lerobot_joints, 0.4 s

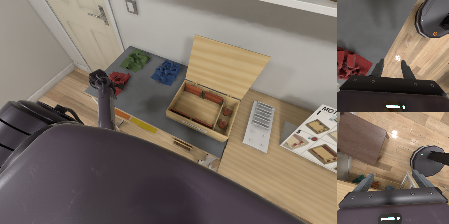R joints -3 2 91 98 18 -101 -134, 29 -611 982, 0 0 -100, -42 91 0, 110. L joints 8 7 42 79 24 -90 49, 369 536 927, 0 0 -100, -91 -42 0, 47. Torso joints 945. Base. Head 27 61. Camera 110 29 1639, 43 23 -87, 46 -89 0
{"right_j1.pos": -3.1, "right_j2.pos": 2.2, "right_j3.pos": 90.8, "right_j4.pos": 97.7, "right_j5.pos": 18.1, "right_j6.pos": -100.5, "right_j7.pos": -133.6, "right_grip.pos": 100, "left_j1.pos": 8.3, "left_j2.pos": 7.4, "left_j3.pos": 41.9, "left_j4.pos": 79.1, "left_j5.pos": 23.8, "left_j6.pos": -90.2, "left_j7.pos": 48.7, "left_grip.pos": 43, "t1.pos": 945.5, "forward.pos": 0.0, "left.pos": 0.0, "turn_left.pos": 0.0, "pan.pos": 27.5, "tilt.pos": 60.9}

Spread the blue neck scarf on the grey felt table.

{"right_j1.pos": -3.2, "right_j2.pos": 1.5, "right_j3.pos": 90.7, "right_j4.pos": 98.8, "right_j5.pos": 18.2, "right_j6.pos": -100.7, "right_j7.pos": -133.6, "right_grip.pos": 100, "left_j1.pos": 8.8, "left_j2.pos": 7.7, "left_j3.pos": 42.4, "left_j4.pos": 78.1, "left_j5.pos": 23.5, "left_j6.pos": -89.9, "left_j7.pos": 48.4, "left_grip.pos": 43, "t1.pos": 945.5, "forward.pos": 7.6, "left.pos": 47.3, "turn_left.pos": 0.0, "pan.pos": 27.5, "tilt.pos": 60.9}
